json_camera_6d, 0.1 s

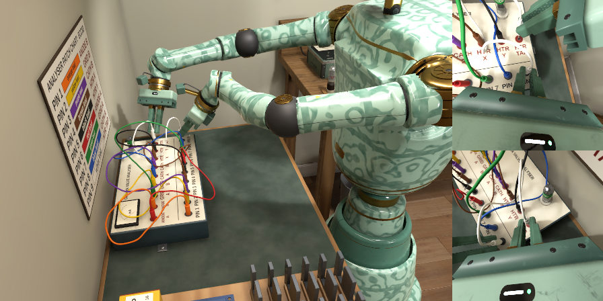R -223 -66 1165, -11 99 -5, -97 -10 22, 10. L -132 -61 1169, -56 58 60, 24 -57 78, 10. Base. Camera 699, -6 -82 -56
{"right": {"position": [-0.223, -0.066, 1.165], "rotation": [-0.212, -0.075, -0.974, -0.971, -0.098, 0.218], "gripper": 0.010}, "left": {"position": [-0.132, -0.061, 1.169], "rotation": [-0.795, -0.580, -0.179, 0.242, -0.574, 0.782], "gripper": 0.010}, "base": [0.000, 0.000, 0.000]}

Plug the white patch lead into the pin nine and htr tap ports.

{"right": {"position": [-0.224, -0.063, 1.168], "rotation": [-0.216, -0.072, -0.974, -0.971, -0.093, 0.222], "gripper": 0.000}, "left": {"position": [-0.132, -0.060, 1.169], "rotation": [-0.797, -0.578, -0.176, 0.241, -0.572, 0.784], "gripper": 0.000}, "base": [0.000, 0.000, 0.000]}
